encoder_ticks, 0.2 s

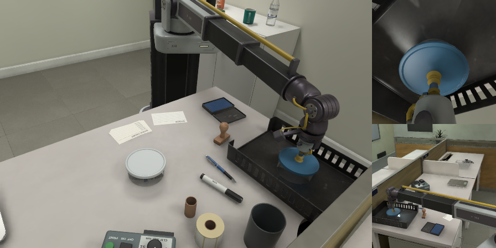R joints -17 87 217 206 0 -87 -86, 914 260 46, 0 0 -100, -97 -23 0, 0. Torso joints 540. Camera 1437 -188 599, -79 15 -60, 14 99 6
1858,3036,217,206,2050,1060,1065,0,540

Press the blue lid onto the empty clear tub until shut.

1858,3041,217,206,2050,1055,1065,0,541
